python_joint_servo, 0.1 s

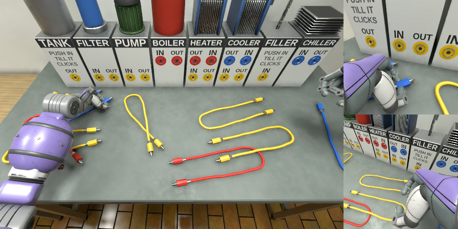R joints 38 87 -16 93 114 -67 0, 422 -401 193, -26 41 -87, 96 18 -21, 16, tips 17 25 106, 17 68 107, 6 43 74, -10 40 66. L joints 37 26 -8 89 23 -54 52, 595 270 -3, 30 -44 -85, -83 -56 0, 2, tips 18 -34 106, 18 -58 108, 6 -44 66, -10 -42 58. Torso joints 470. Base. Head 0 52. Camera 142 0 501, 61 0 -79, 0 -100 0
right.servo_j([0.669, 1.525, -0.287, 1.624, 1.991, -1.175, -0.004])
right.gripper.move(0.016)
right.move_thumb(0.017, 0.025, 0.106)
right.move_index(0.017, 0.068, 0.107)
right.move_middle(0.006, 0.043, 0.074)
right.move_ring(-0.010, 0.040, 0.066)
left.servo_j([0.645, 0.454, -0.133, 1.545, 0.400, -0.934, 0.912])
left.gripper.move(0.002)
left.move_thumb(0.018, -0.034, 0.106)
left.move_index(0.018, -0.058, 0.108)
left.move_middle(0.006, -0.044, 0.066)
left.move_ring(-0.010, -0.042, 0.058)
torso.move(0.470)
base.move(0.000, 0.000, 0.000)
head.move(-0.001, 0.909)

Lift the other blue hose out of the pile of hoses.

right.move_middle(0.006, 0.044, 0.074)
right.move_ring(-0.010, 0.040, 0.065)
left.servo_j([0.652, 0.458, -0.131, 1.560, 0.403, -0.954, 0.915])
left.gripper.move(0.000)
left.move_thumb(0.021, -0.059, 0.089)
left.move_index(0.024, -0.031, 0.088)
left.move_middle(0.006, -0.044, 0.064)
left.move_ring(-0.010, -0.042, 0.056)
head.move(0.000, 0.909)
